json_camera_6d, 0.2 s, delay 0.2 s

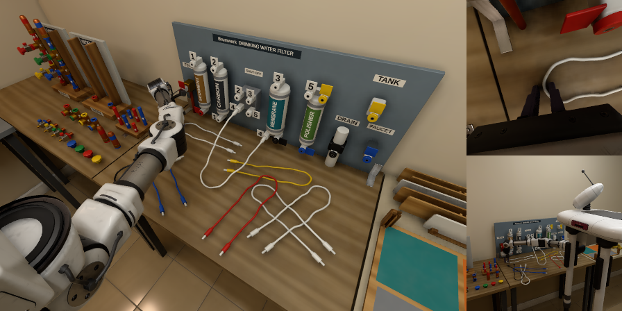R -251 -146 1077, 18 51 84, 84 36 -40, 19. Base. Camera 684, -4 -69 -72
{"arm": {"position": [-0.251, -0.146, 1.077], "rotation": [0.505, -0.781, 0.367, 0.844, 0.357, -0.400], "gripper": 0.019}, "base": [0.000, 0.000, 0.000]}

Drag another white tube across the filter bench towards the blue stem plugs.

{"arm": {"position": [-0.251, -0.146, 1.077], "rotation": [0.506, -0.777, 0.374, 0.844, 0.356, -0.402], "gripper": 0.000}, "base": [0.000, 0.000, 0.000]}
